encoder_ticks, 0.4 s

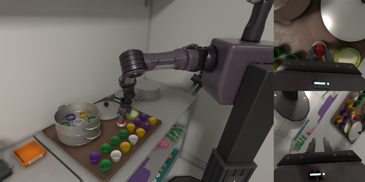R joints 79 21 -87 125 -71 -12 5, 287 81 208, -3 40 -91, -6 91 41, 26. L joints 84 113 -123 112 -48 -22 -29, 221 545 46, 7 19 -98, 93 -36 -1, 32. Torso joints 847. Base. Camera -609 560 676, 89 -11 -45, -9 -99 6
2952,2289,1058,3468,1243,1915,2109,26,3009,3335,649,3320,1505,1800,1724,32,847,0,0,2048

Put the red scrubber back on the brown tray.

2952,2289,1058,3468,1243,1915,2110,26,3008,3335,648,3320,1506,1800,1723,48,847,0,0,2048
